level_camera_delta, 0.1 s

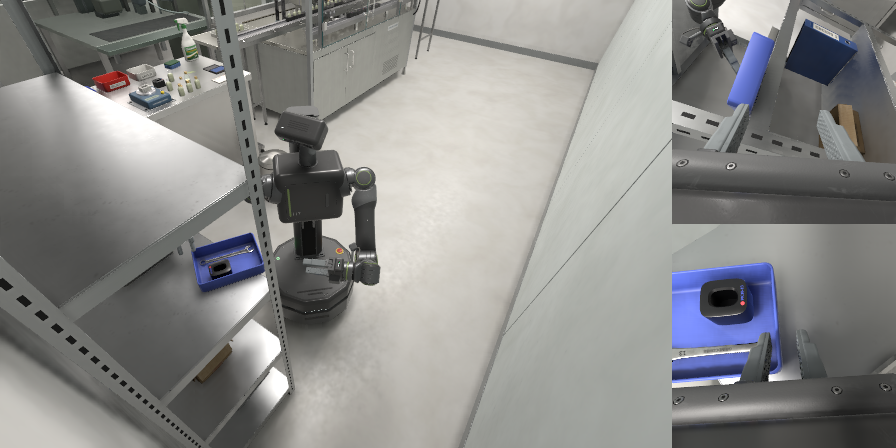R -432 784 651, 25 77 -59, -92 -1 -40, 26. L -66 894 678, -99 3 14, 7 95 29, 71. Camera 1810, 2 71 70, 100 -3 0

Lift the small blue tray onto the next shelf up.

R503503501500498499500 L458478484487506504500
